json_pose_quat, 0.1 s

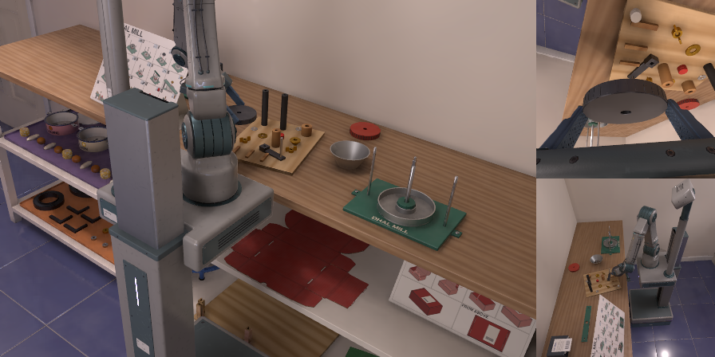R 342 141 174, 33 -56 -76, 86 50 0, 100. Base. Camera -876 -844 929, 69 49 -53, 60 -80 4
{"arm": {"position": [0.342, 0.141, 0.174], "rotation": [0.298, 0.468, 0.815, -0.170], "gripper": 0.100}, "base": [0.000, 0.000, 0.000]}

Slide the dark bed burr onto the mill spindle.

{"arm": {"position": [0.349, 0.088, 0.183], "rotation": [0.287, 0.517, 0.784, -0.188], "gripper": 0.090}}
